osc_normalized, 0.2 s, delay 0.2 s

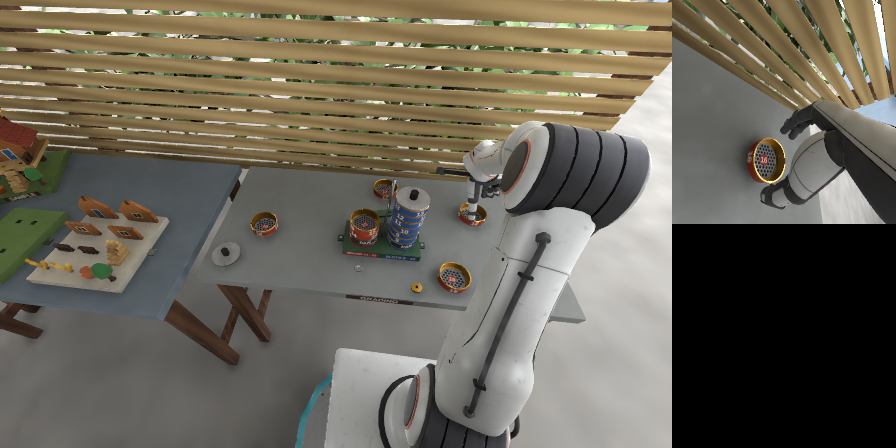R 706 -242 71, -10 -25 -96, 91 -41 1, 108, tips 22 2 177, 34 131 178, 9 131 178, -14 57 94, -30 56 85. Base. Camera 18 165 736, 63 8 -77, 12 -99 0

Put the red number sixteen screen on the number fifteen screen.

[0.005, -0.006, -0.036, 0.000, 0.000, 0.000, -0.50, 0.001, 0.035, 0.000, -0.006, -0.032, 0.000, 0.000, -0.032, 0.000, 0.000, 0.000, 0.000, 0.000, 0.000, 0.000, 0.000, 0.000, 0.000]
